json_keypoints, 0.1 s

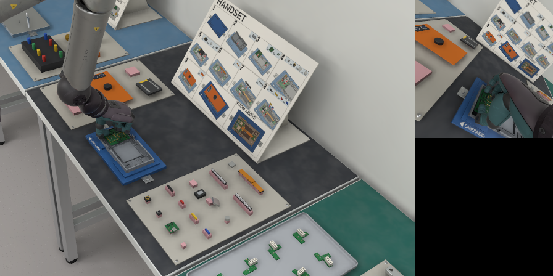R 456 73 19, 1 8 -100, 100 2 1, 17, tips 16 25 107, 17 69 107, 7 45 63, -10 43 56, -22 42 51. Base. Camera -64 -952 979, 48 59 -64, 81 -58 7
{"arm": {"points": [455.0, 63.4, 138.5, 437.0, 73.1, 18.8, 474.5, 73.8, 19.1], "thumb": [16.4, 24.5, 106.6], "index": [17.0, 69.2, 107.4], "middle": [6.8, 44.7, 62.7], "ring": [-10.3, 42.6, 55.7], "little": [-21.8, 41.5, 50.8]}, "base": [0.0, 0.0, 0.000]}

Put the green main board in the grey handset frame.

{"arm": {"points": [455.1, 63.7, 136.3, 444.7, 73.5, 16.7, 467.1, 73.9, 16.8], "thumb": [16.5, 31.5, 104.1], "index": [18.3, 62.4, 105.0], "middle": [6.7, 44.8, 62.7], "ring": [-10.6, 42.1, 56.0], "little": [-21.4, 41.5, 50.9]}}
